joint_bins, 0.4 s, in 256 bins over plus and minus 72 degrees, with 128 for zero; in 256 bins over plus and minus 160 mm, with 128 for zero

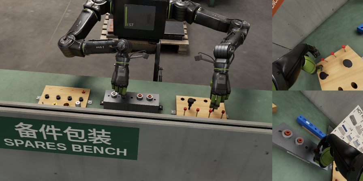R joints 71 23 -71 107 39 -96 72, 505 -33 878, 1 -1 -100, 100 1 1, 4, tips 18 33 106, 18 59 108, 7 44 66, -9 40 59, -21 39 54. L joints 88 64 -79 92 71 -67 31, 570 364 939, 0 0 -100, -100 -1 0, 37, tips 15 -21 124, 24 -73 125, 6 -72 125, -10 -40 66, -21 -39 59. Torso joints 333. Base. Camera 1545 74 1869, -73 -3 -68, -8 100 4

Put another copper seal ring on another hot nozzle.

127 128 126 129 125 129 129 0 128 128 128 128 128 128 128 128 128 128 128 128 128 128 128 128 128 128 128 128 128 128 97 128 128 128 128 128 128 128 128 128 128 128 128 128 128 128 128 128 128 128
